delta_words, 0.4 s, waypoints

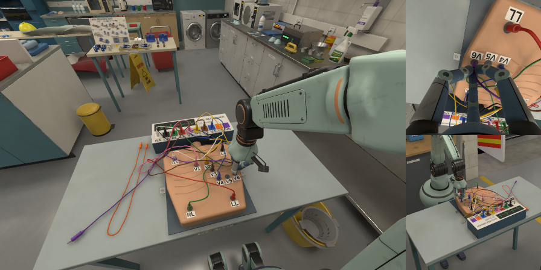R 127 482 304, -1 100 0, -100 -1 3, 2, tips 0 -9 146, 10 6 147, -6 3 147. Base. Head -13 46. Camera 587, 0 72 70, 100 0 0

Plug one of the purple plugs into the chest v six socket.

R down 13 tipaway 0 close 2t500510495i485492491m512494492 E500500
